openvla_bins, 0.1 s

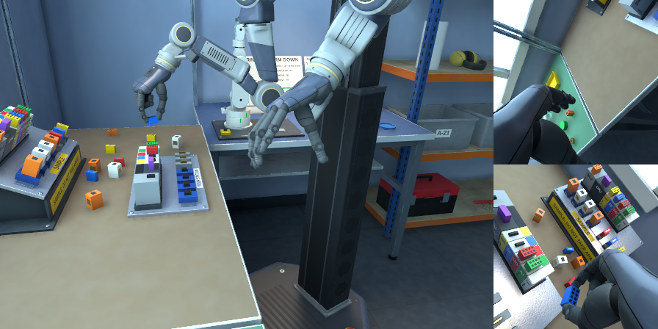R -263 -132 1028, -3 91 41, -78 24 -58, 10, tips 15 29 124, 16 65 125, 7 44 65, -10 41 58, -21 40 52. L 73 -11 626, 5 100 2, 98 -5 19, 96, tips 15 12 123, 21 -106 124, 4 -106 125, -13 -107 122, -28 -104 102. Base. Camera 1244, 3 -91 -40

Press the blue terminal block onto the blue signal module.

132 134 115 128 141 133 0 128 128 128 128 128 128 128 129 127 127 129 127 128 128 128 128 128 128 128 128 128 255 128 128 128 128 128 128 128 128 128 128 128 128 128 128 128 128 128 128
